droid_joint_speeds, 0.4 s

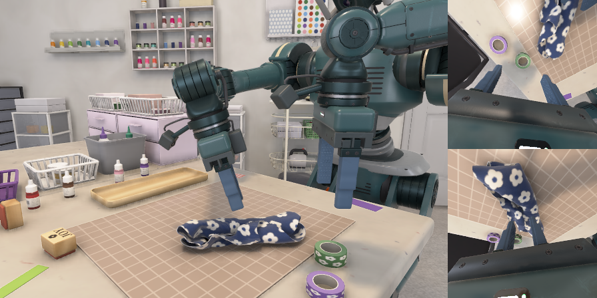R joints 81 4 -79 51 -85 91 -89, 539 16 79, -21 23 -95, -71 -70 -2, 30. L joints 106 37 -109 93 -74 79 7, 486 163 125, -4 -5 -100, -71 -70 6, 79. Torso joints 272. Base. Camera 889 360 271, -67 -71 -21, -73 68 -1

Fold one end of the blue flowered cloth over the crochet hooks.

[-0.08, 0.67, -0.01, 1.29, -0.29, -0.40, 0.54, 0.73, -0.32, -0.58, 0.15, -1.06, 0.25, 0.11, -0.46, 0.28, 0.000, 0.000, 0.000, 0.000]
